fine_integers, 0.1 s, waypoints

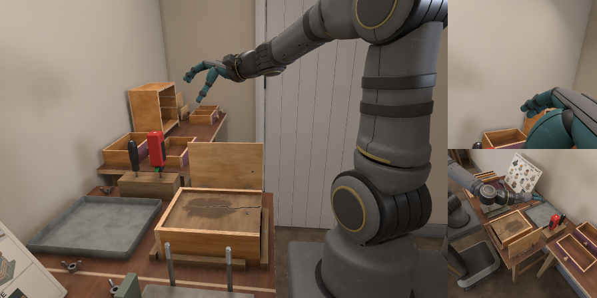R 411 -330 370, 74 6 -68, 50 -72 48, 78, tips 13 -6 105, 18 84 105, 3 85 105. Base. Camera 220 380 479, 15 -92 -36, -99 -15 -4
41109,-33042,37024,24591,10281,11140,7757,1283,-583,10455,1779,8406,10536,343,8463,10525,0,0,0

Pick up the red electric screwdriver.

48370,-33844,33040,23694,15405,4721,7693,1279,-585,10414,1777,8417,10533,340,8402,10526,50,4,-5
